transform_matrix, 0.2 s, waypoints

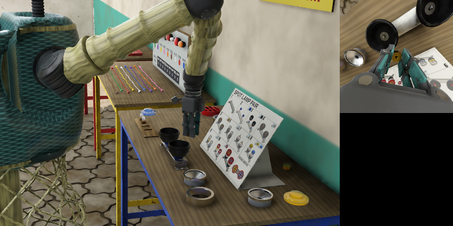R 578 -211 133, 1 1 -100, 86 51 1, 22. Base. Camera -313 -1633 751, 46 83 -31, 88 -48 3
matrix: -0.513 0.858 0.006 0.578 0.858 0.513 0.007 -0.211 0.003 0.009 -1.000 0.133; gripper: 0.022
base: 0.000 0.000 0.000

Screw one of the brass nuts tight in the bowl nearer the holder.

matrix: -0.736 0.677 0.006 0.574 0.677 0.736 0.012 -0.190 0.004 0.013 -1.000 0.135; gripper: 0.019
